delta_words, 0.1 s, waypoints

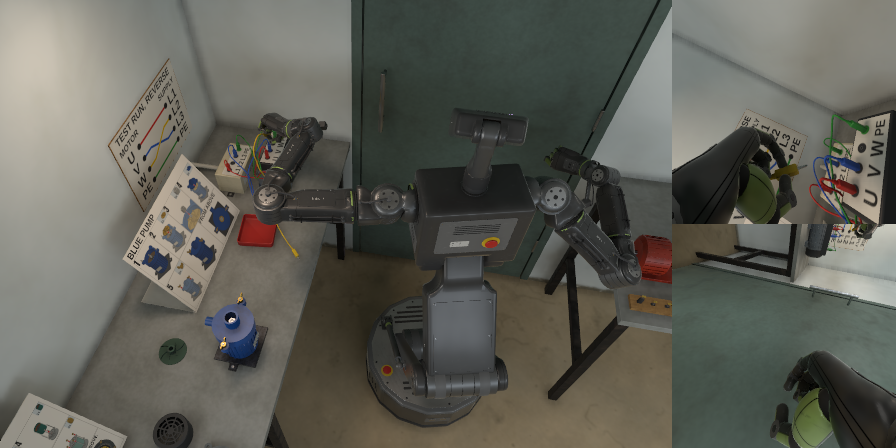R 732 1254 1221, 27 47 84, -95 0 30, 8, tips 17 31 106, 18 64 108, 7 43 74, -10 41 66, -22 39 59. L -273 1151 1248, -62 78 6, 50 45 -74, 1, tips 19 -36 106, 21 -58 108, 6 -45 62, -10 -44 56, -22 -43 50. Base. Camera 2220, -2 80 61, 100 3 0

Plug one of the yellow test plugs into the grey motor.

R right 0 tipaway 0 close 1t499500500i500500500m500500500r500500498l500500500 L right 1 down 8 away 27 tipnear 11 ccw 5 tipleft 4 close 1t500491495i500509495m500500501r500500500l501501500 B500501500
